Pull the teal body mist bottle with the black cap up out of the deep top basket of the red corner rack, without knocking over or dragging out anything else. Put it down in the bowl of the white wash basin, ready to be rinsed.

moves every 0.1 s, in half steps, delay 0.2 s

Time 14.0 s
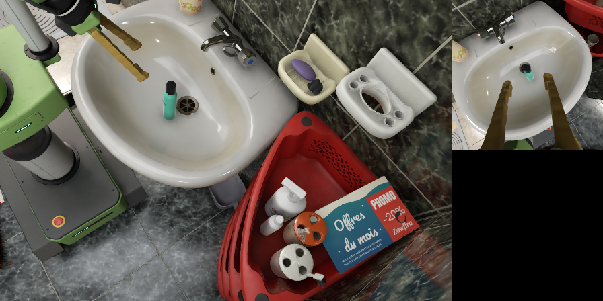C566 R467645364546589508527495404072e312522364

hold
hold
hold
hold
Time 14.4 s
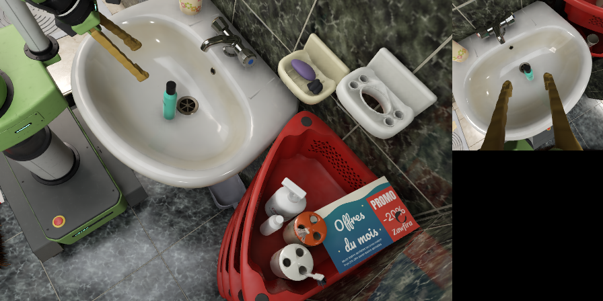C566 R467645364546589508527495404072e312522364

hold
hold
hold
hold
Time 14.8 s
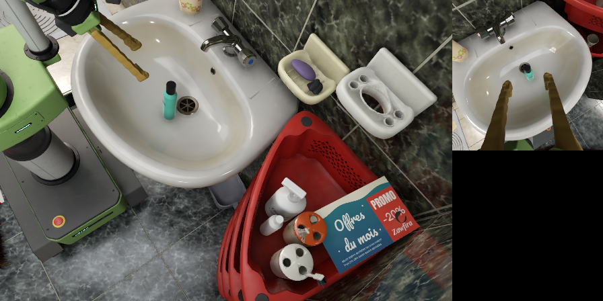C566 R467645364546589508527495404072e312522364

hold
hold
hold
hold
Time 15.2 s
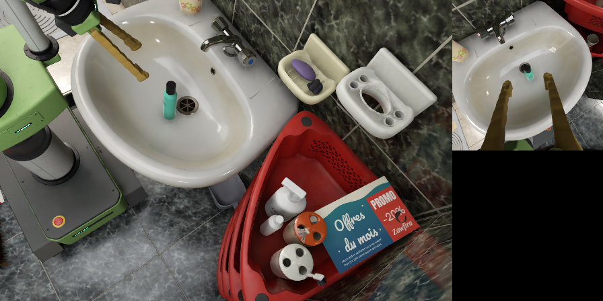C566 R467645364546589508527495404072e312522364

done
